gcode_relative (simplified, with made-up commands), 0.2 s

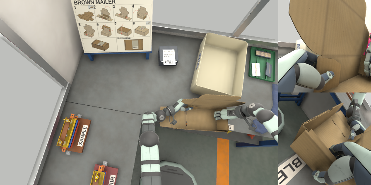R 564 -144 849, 0 -12 -99, -10 99 -12, 35, tips 13 23 105, 18 70 105, 3 70 105, -11 76 102. L 602 40 858, 5 -93 -35, -89 12 -44, 0, tips 17 -36 102, 19 -52 106, 4 -45 105, -10 -40 102. Base. Camera 304 302 1827, 32 6 -94, 17 -98 0

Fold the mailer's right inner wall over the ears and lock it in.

T1 G91 G1 X0.3 Y-1.4 Z-1.2 A1.6 B0.3 C0.1 S31.1
T1 M100 (thumb) 0.1 1.1 0.0
T1 M100 (ring) 0.0 -3.1 -0.1
T2 G91 G1 X0.0 Y0.0 Z0.0 A0.0 B0.0 C0.0 S0.0
